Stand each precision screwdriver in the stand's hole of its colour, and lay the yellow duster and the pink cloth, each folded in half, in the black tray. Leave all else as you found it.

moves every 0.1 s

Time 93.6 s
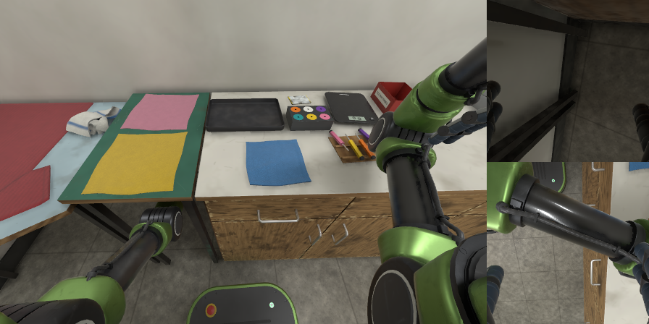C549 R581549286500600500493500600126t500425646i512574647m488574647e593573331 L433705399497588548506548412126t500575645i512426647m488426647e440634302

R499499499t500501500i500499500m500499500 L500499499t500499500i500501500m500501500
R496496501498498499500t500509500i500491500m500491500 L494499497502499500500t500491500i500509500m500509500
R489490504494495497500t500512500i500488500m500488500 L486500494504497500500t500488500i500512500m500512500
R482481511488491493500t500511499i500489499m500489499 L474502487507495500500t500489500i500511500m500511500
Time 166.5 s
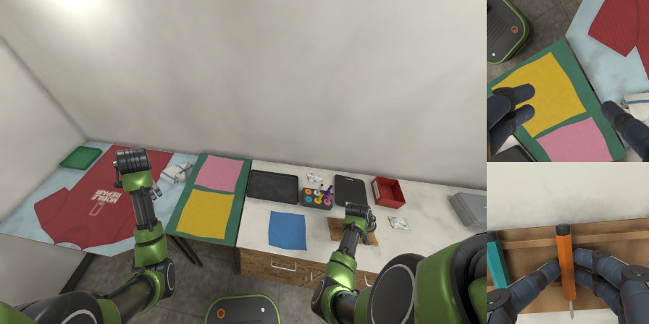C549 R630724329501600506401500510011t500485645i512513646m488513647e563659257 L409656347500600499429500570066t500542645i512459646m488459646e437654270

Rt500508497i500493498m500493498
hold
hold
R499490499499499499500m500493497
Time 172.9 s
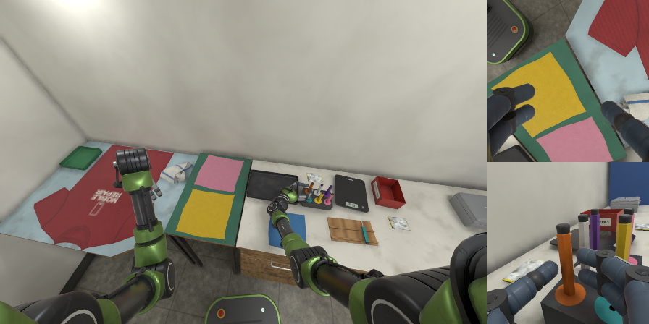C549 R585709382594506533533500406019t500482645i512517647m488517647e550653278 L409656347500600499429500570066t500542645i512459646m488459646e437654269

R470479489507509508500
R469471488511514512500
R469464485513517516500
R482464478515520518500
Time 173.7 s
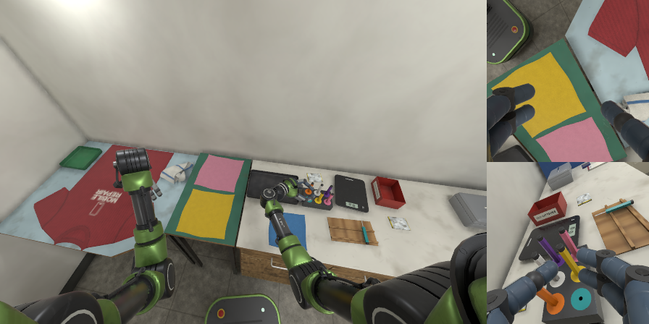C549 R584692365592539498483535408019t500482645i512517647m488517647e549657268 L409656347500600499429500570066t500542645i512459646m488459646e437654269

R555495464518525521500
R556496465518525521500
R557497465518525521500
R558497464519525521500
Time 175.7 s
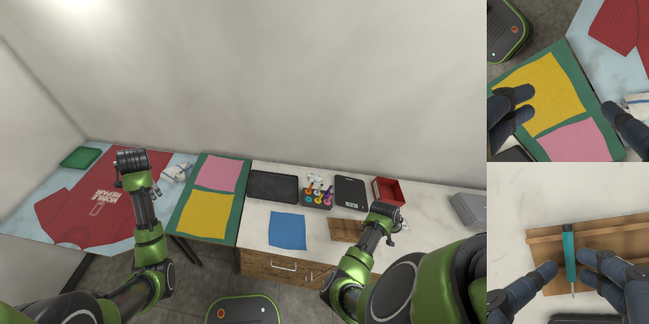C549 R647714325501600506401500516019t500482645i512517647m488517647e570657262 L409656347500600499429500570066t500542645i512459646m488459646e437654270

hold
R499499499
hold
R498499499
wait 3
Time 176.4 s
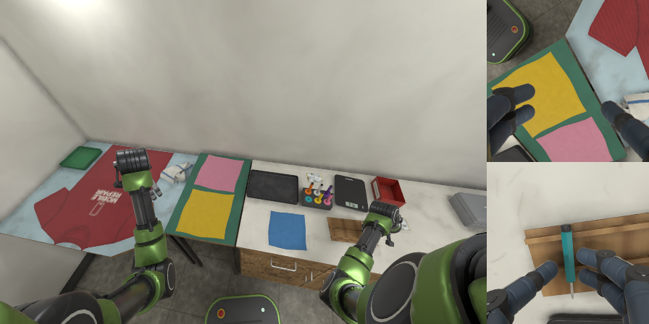C549 R647714325501600506401500516019t500482645i512517647m488517647e570657261 L409656347500600499429500570066t500542645i512459646m488459646e437654270

R500507503
R500516506
R500522507
R500523505
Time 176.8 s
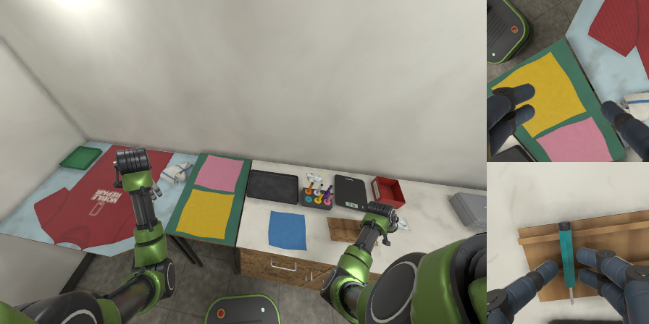C549 R647718327501600506401500516019t500482645i512517647m488517647e571657263 L409656347500600499429500570066t500542645i512459646m488459646e437654270

R499519502
R499513500
R499507499
hold
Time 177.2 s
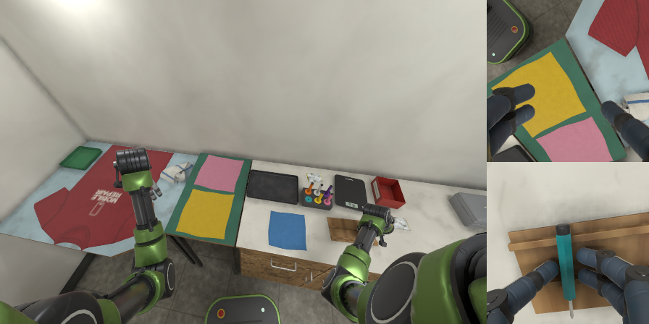C549 R647724327501600506401500516019t500482645i512517647m488517647e571656263 L409656347500600499429500570066t500542645i512459646m488459646e437654269

R500500499
Rt500504500i500495500m500496500
Rt500505500i500494500m500495500
Rt500505500i500494500m500495500
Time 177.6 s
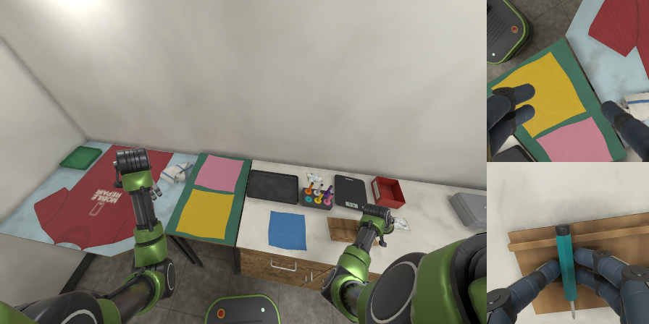C549 R647724327501600506401500516013t500484646i512514647m488514647e571656264 L409656347500600499429500570066t500542645i512459646m488459646e437654269

Rt500501500i500499500m500494500
Rt500503499i500497499m500498499
Rt500507497i500494497m500496498
Rt500510496i500492497m500495497
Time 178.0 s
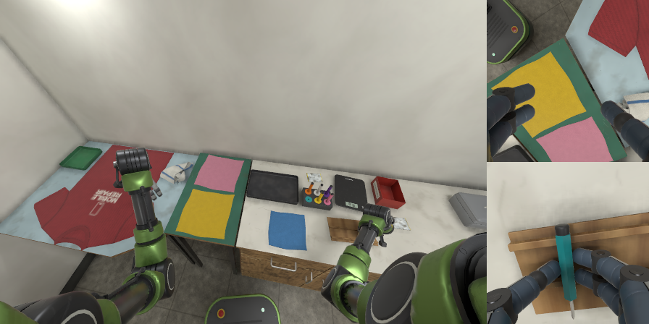C549 R647724327501600506401500516011t500485645i512513647m488513647e571656264 L409656347500600499429500570066t500542645i512459646m488459646e437654270

Ri500493497m500494497
Ri500493497m500493497
hold
Rm500494498
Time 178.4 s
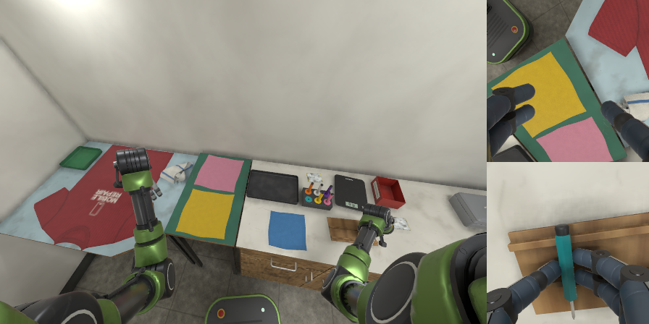C549 R647724327501600506401500516010t500485645i512512647m488513646e571656264 L409656347500600499429500570066t500542645i512459646m488459646e437654269

hold
hold
R499490500499499499500
R498481500498497497500
R496472501495493493500
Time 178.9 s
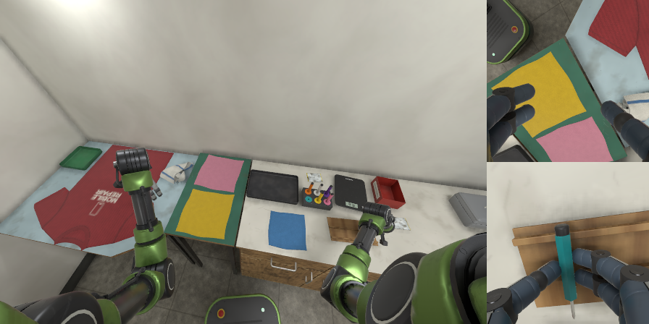C549 R647721328502600505401501515010t500485645i512512646m488513646e571656263 L409656347500600499429500570066t500542645i512459646m488459646e437654269

R494468501492489490500
R490464504489485486500
R486461506487482484500
R479460511485479481500
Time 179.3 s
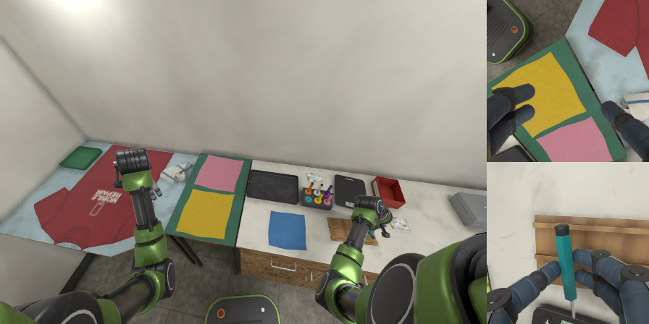C549 R645710329516599495401516499010t500485645i512512646m488513646e567657262 L409656347500600499429500570066t500542645i512459646m488459646e437654270

R471461514483477480500
R463465518482476478500
R457471520482475478500
R453479522482475478500
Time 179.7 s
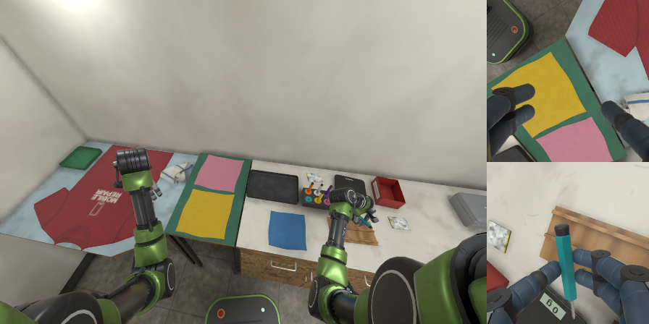C549 R632697335546587483415538463010t500485645i512512646m488513646e560659258 L409656347500600499429500570066t500542645i512459646m488459646e437654269

R451486524482475478500
R450493524482475478500
R449498524482475478500
R449500524482475478500
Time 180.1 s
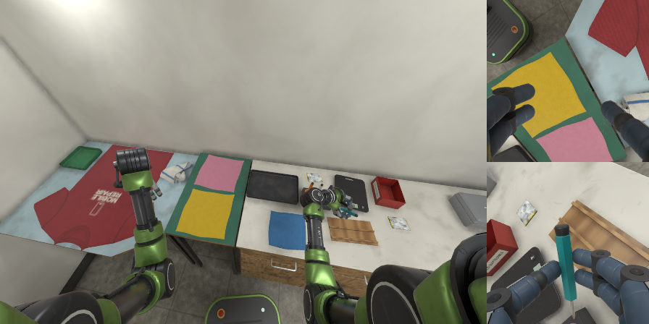C549 R616694344572567484442546432010t500485645i512512646m488513646e556659255 L409656347500600499429500570066t500542645i512459646m488459646e437654269

R449501524482475478500
R450502524482476478500
R450502523482476478500
R452502523483476479500
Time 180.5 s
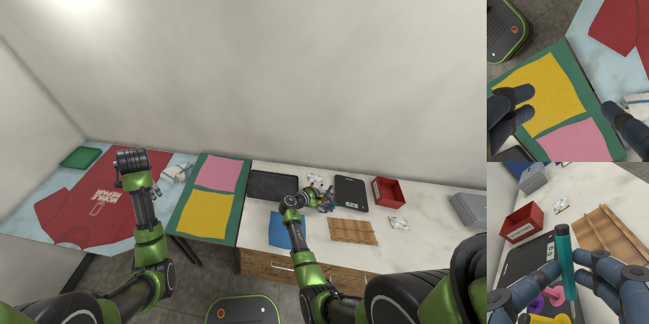C549 R601694351588546493472541413010t500485645i512512646m488513646e554659255 L409656347500600499429500570066t500542645i512459646m488459646e437654269

R454502522483476480500
R458502522484478481500
R462502522485479482500
R469503524486481483500
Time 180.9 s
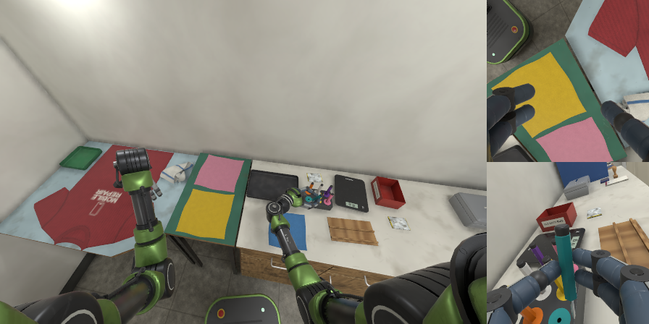C549 R587694360596525511505525403010t500485645i512512646m488513646e552659256 L409656347500600499429500570066t500542645i512459646m488459646e437654269

R478504526487482485500
R494505525488483486500
R508506522490485487500
R515505515492488490500
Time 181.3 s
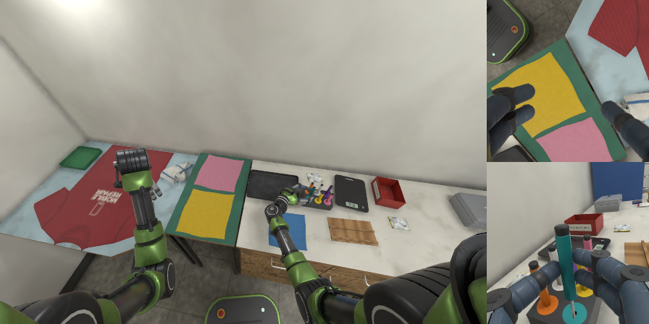C549 R582696369595511528527508404010t500485645i512512646m488513646e552659258 L409656347500600499429500570066t500542645i512459646m488459646e437654269

R515504509495492494500
R510502503497496497500
hold
hold
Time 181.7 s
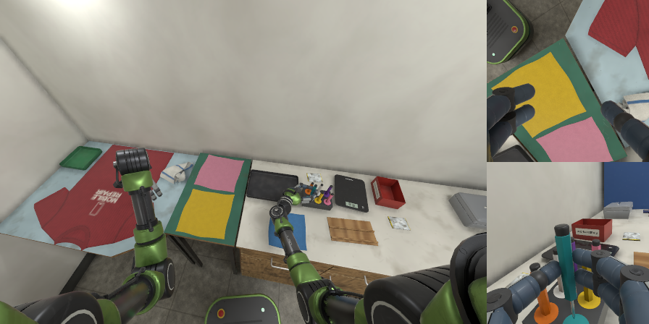C549 R586697371594506534534502406010t500485645i512512646m488513646e553659258 L409656347500600499429500570066t500542645i512459646m488459646e437654269

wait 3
R501499499
R502499499
hold
hold
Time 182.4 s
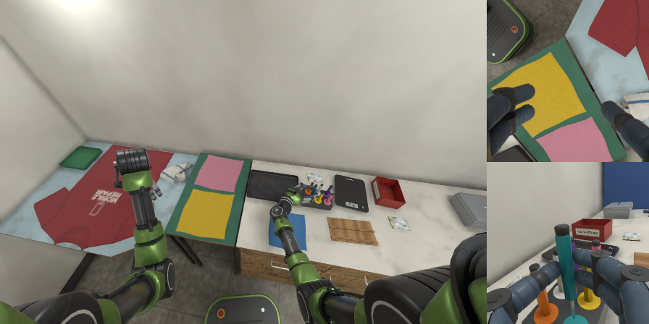C549 R586697371594507534534502406010t500485645i512512646m488513646e553659257 L409656347500600499429500570066t500542645i512459646m488459646e437654269

hold
R500502499500500501500
R499505498
R499507498
R499508499
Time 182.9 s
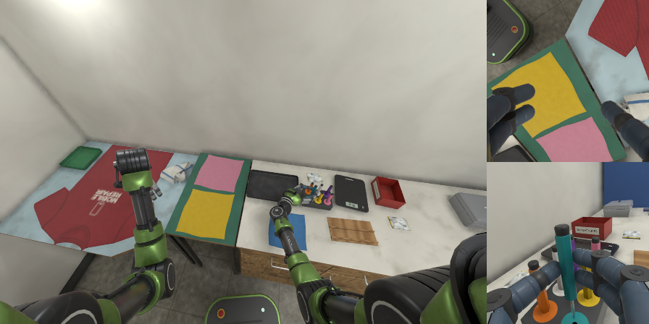C549 R586698371594507534534502406010t500485645i512512646m488513646e553659258 L409656347500600499429500570066t500542645i512459646m488459646e437654269

R500509499
R500510499
R500512499
R500514499
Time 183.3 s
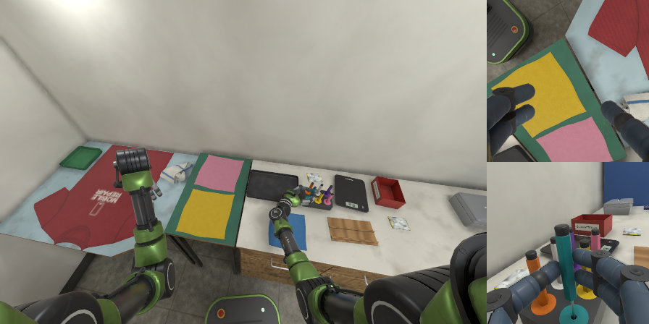C549 R586701371594507534534502406010t500485645i512512646m488513646e552659260 L409656347500600499429500570066t500542645i512459646m488459646e437654269

R500517499
R500518499
R500516499
R501513499
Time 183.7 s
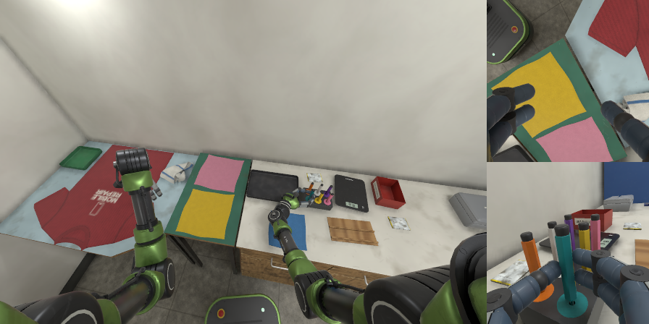C549 R586708371594507534534502406010t500485645i512512646m488513646e552658263 L409656347500600499429500570066t500542645i512459646m488459646e437654269

R501508499500500501500
hold
hold
R500500499
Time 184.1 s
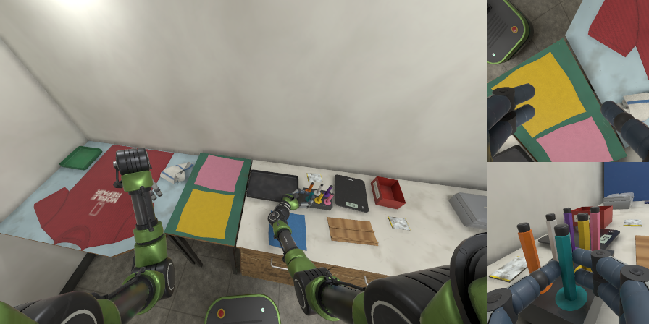C549 R586710371594508534534502406010t500485645i512512646m488513646e552658265 L409656347500600499429500570066t500542645i512459646m488459646e437654269

hold
Rt500510496i500494498
Rt500505498i500497499m500497499
Rt500499500i500499500m500499500
Rt500498500i500501500m500501500
Rt500497500i500503500m500503500
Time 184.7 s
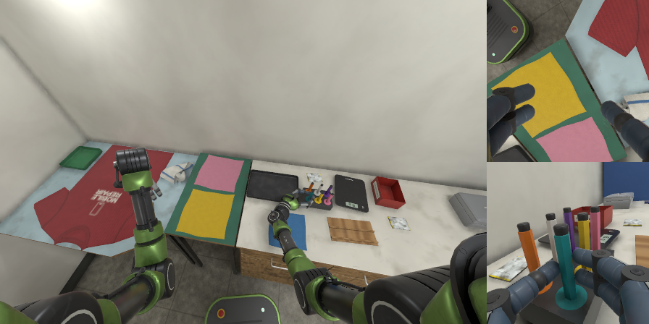C549 R586710371594508534534502406013t500483645i512514647m488514647e552658265 L409656347500600499429500570066t500542645i512459646m488459646e437654269

hold
hold
Ri500502500
Ri500502500m500501500
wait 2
R495497497
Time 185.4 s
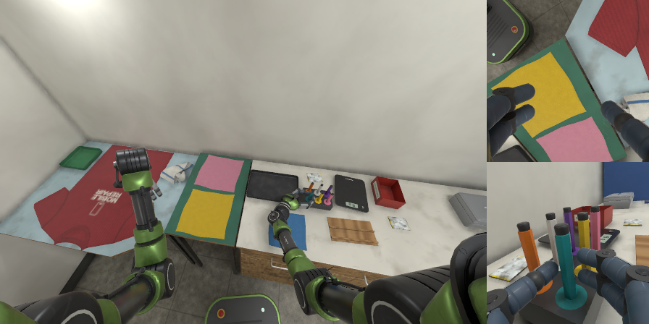C549 R586710371594508534534502406018t500482645i512517647m488517647e552658265 L409656347500600499429500570066t500542645i512459646m488459646e437654269

R485494493501500500500
R479483491504502503500t500491500i500508500m500509500 L502500497500501500500
R479469491508506507500t500483500i500517500m500517500 L504501496500502500500
R482453493512510512500t500478500i500522500m500522500 L507503493500503500500
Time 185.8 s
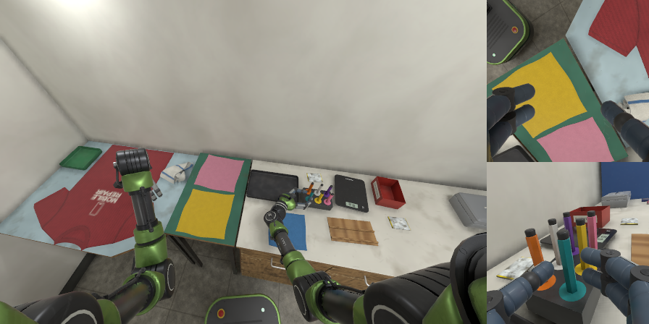C549 R581707369594509533533505406027t500477645i512521647m488521647e551658261 L409656347500600499429500571066t500542645i512459646m488459646e437654269

R485442495515512516500 L511505491500504500500
R485436494515513519500 L514507489500506500500
R484434493513512521500 L517508487500508500500
R477437490511511523500m500502500 L520510484500509500500
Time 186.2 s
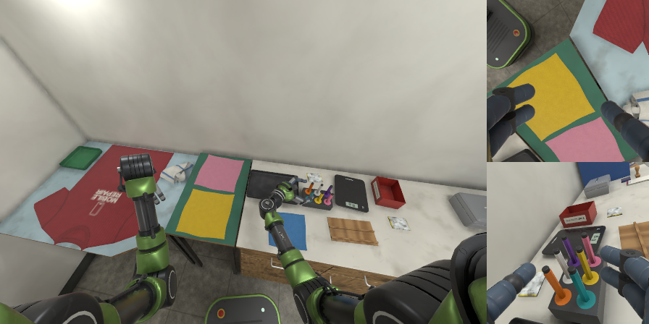C549 R575685367594525522514528405064t500459645i512540647m488540647e551659258 L414658344500600499434501575066t500542645i512459646m488459646e439656264

R468443486509509523500 L522511482500510500500
R458453481507508524500 L524512480500510499500
R450466477505506525500 L526512480500511499500
R445478474503504525500 L527513479500512500500
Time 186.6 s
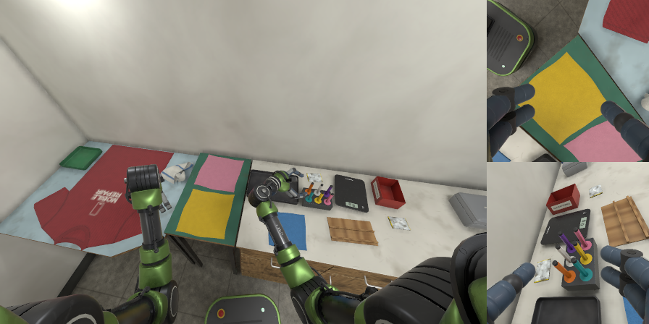C549 R562669362585549516496538407065t500458645i512541647m488541647e549659258 L421662338500600499444501583066t500542645i512459646m488459646e442658255

R442488473500502526500 L527514479500512500500
R441494472498500526500 L528514478500512500500
R440497472496498526500 L527513478500512499500
R440498471495496526500 L527513479500512499500
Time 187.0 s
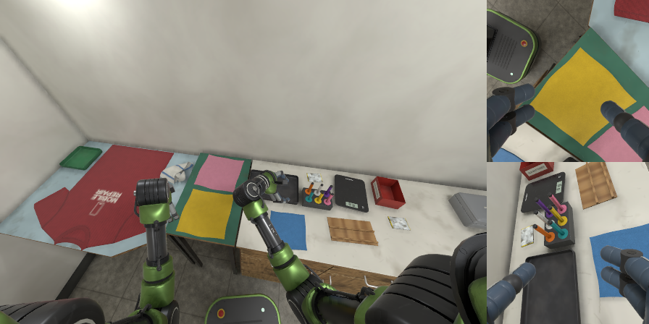C549 R542667353567573515485534407065t500458645i512541647m488541647e546658258 L431667331499600499456501590066t500542645i512459646m488459646e444660244

R440498472493493526500 L526513480500512499500
R441499472492490526500 L524513481500511500500
R441500472490488525500 L523511482500510500500
R441501472489485524500 L521510484500509500500
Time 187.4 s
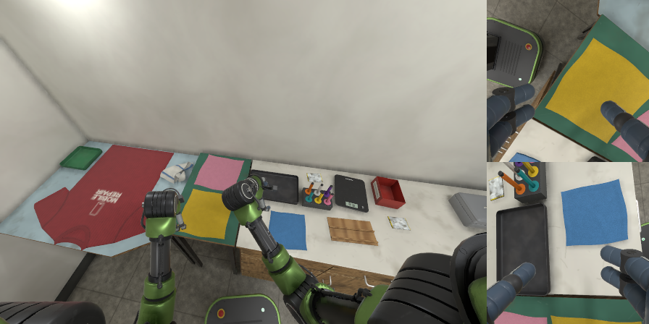C549 R521667343541590514487521403065t500458645i512541647m488541647e544658258 L439672325500600499468501595066t500542645i512459646m488459646e445660234

R441503473488482523500 L518509486500508499500
R443507474488480522500 L515507488500506499500
R446512476488479521500 L511505491500505499500
R455517479490480518500 L508504493
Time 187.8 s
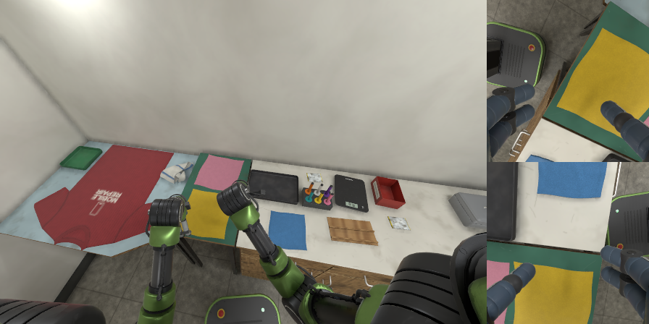C549 R501669335515599507505506400065t500458645i512541647m488541647e544658258 L444674321500600499476501597066t500542645i512459646m488459646e444659229

R468521485492483514500
R482520491494488510500
hold
R498506498
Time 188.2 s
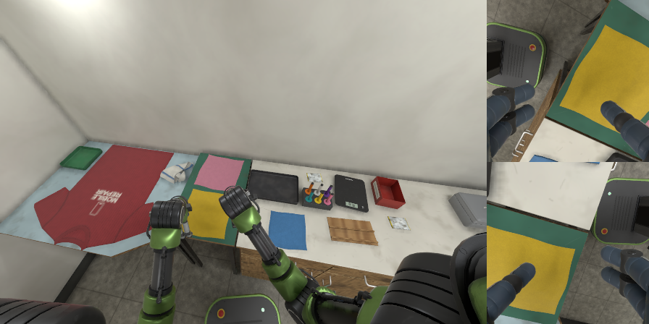C549 R492675330501600500521500402065t500458645i512541647m488541647e546659256 L445675320500600499477501597066t500542645i512459646m488459646e444659227

R500501499500499501500
R500500499
L501499498
B500501500
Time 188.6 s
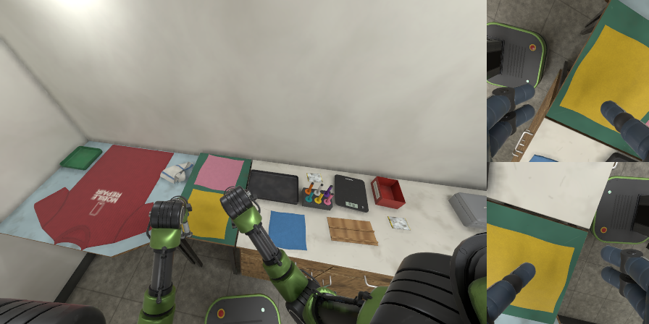C549 R492675330500600500522500402065t500458645i512541647m488541647e546659256 L445675320500600499477501597066t500542645i512459646m488459646e444659227

B502506495
B505516486
B508527477
B512538469
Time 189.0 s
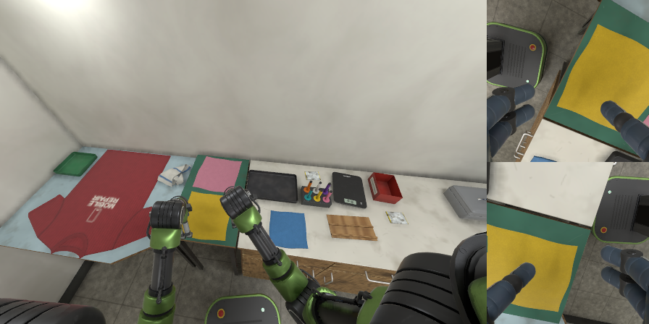C549 R490675331500600500522500402065t500458645i512541647m488541647e545659256 L444675320500600499477501597066t500542645i512459646m488459646e443659227

B515547461
B517553455
B519557452
L501500500 B520559450
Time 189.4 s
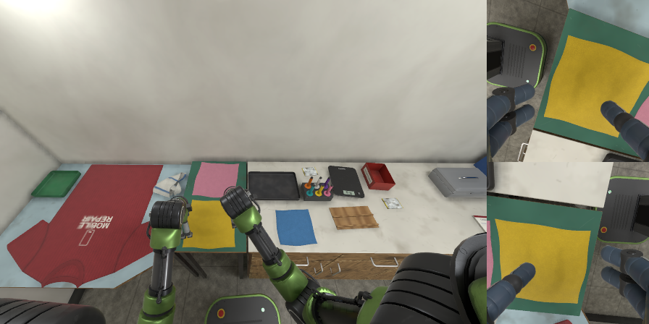C549 R492675331500600500522500402065t500458645i512541647m488541647e546659256 L446675320501600499477501597066t500542645i512459646m488459646e444659228

B520559449
B519556451
B517552456
B515546462
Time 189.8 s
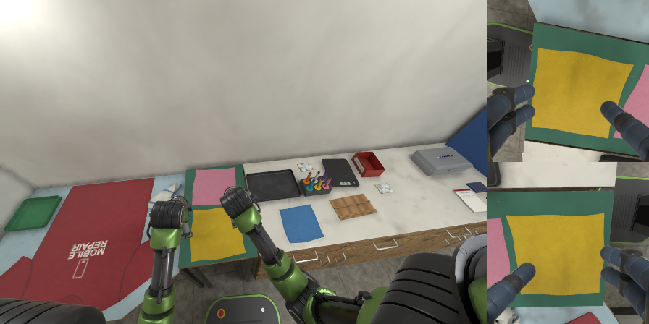C549 R492675330501600500522499402065t500458645i512541647m488541647e549659256 L446675320501600499477501597066t500542645i512459646m488459646e448659226

B512537469
B508527477
B504516486
hold
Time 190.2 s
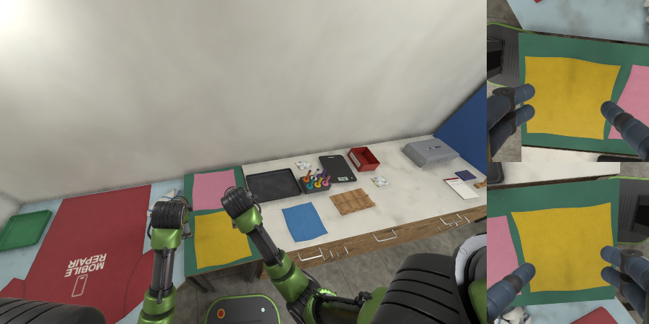C549 R493675330501600500522499402065t500458645i512541647m488541647e548659255 L447675320501600499477501597066t500542645i512459646m488459646e446659227

hold
hold
hold
hold
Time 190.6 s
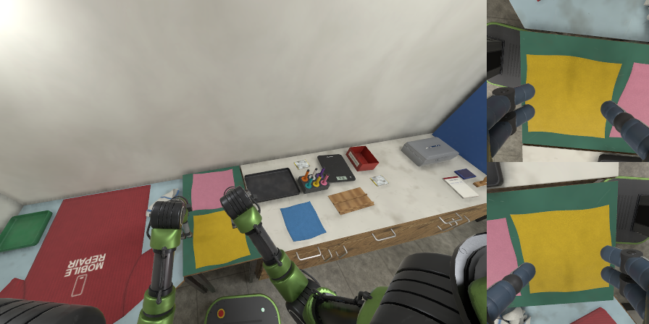C549 R491675331500600500522500402065t500458645i512541647m488541647e545659256 L445675320500600499477501597066t500542645i512459646m488459646e443659228

R498500500
R499502499 L499503499
R501509498e500509500 L501508498e500509500
R502518498e500518500 L502517498e500518500
